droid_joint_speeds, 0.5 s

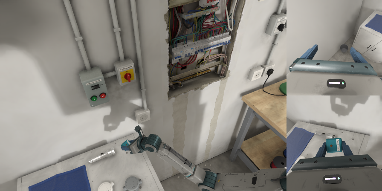R joints 42 6 85 3 -72 20, 829 -299 119, 81 -5 -58, -23 -94 -24, 49. L joints 21 115 81 -68 65 -19, 504 707 521, 76 12 -64, -6 -97 -25, 110. Torso joints 731. Camera 414 234 1103, 33 -65 -68, -92 -38 -9

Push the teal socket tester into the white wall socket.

[-0.16, -0.02, 0.17, -0.42, 0.28, 0.72, 0.64, 0.00, 0.00, 0.00, 0.00, 0.00, 0.00, 0.00, 0.000]
